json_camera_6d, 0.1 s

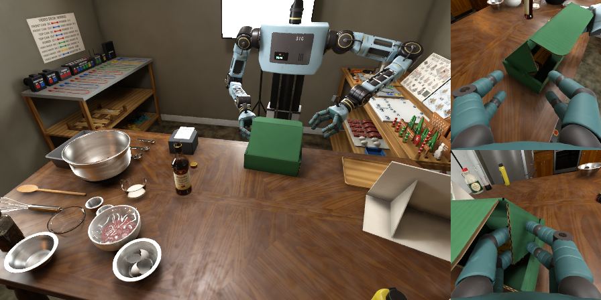R 117 -65 1105, 12 81 -58, -98 20 8, 0, tips 19 -9 131, 19 6 130, -19 8 130, -19 -7 130. L 407 -93 1056, -76 65 6, -36 -49 79, 66, tips 19 41 131, 19 -41 131, -19 -41 131, -19 41 131. Base. Camera 1581, -1 -83 -56
{"right": {"position": [0.117, -0.065, 1.105], "rotation": [-0.179, -0.556, -0.812, -0.977, 0.201, 0.078], "gripper": 0.000, "thumb": [0.019, -0.009, 0.131], "index": [0.019, 0.006, 0.130], "middle": [-0.019, 0.008, 0.130], "ring": [-0.019, -0.007, 0.130]}, "left": {"position": [0.407, -0.093, 1.056], "rotation": [-0.543, -0.581, -0.607, -0.356, -0.495, 0.793], "gripper": 0.066, "thumb": [0.019, 0.041, 0.131], "index": [0.019, -0.041, 0.131], "middle": [-0.019, -0.041, 0.131], "ring": [-0.019, 0.041, 0.131]}, "base": [0.000, 0.000, 0.000]}

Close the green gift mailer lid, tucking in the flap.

{"right": {"position": [0.117, -0.065, 1.105], "rotation": [-0.183, -0.559, -0.809, -0.975, 0.205, 0.079], "gripper": 0.000, "thumb": [0.019, 0.001, 0.127], "index": [0.019, -0.002, 0.127], "middle": [-0.019, 0.000, 0.127], "ring": [-0.019, 0.005, 0.124]}, "left": {"position": [0.397, -0.109, 1.043], "rotation": [-0.637, -0.561, -0.528, -0.236, -0.510, 0.827], "gripper": 0.066, "thumb": [0.019, 0.041, 0.131], "index": [0.019, -0.042, 0.131], "middle": [-0.019, -0.042, 0.131], "ring": [-0.019, 0.040, 0.131]}, "base": [0.000, 0.000, 0.000]}
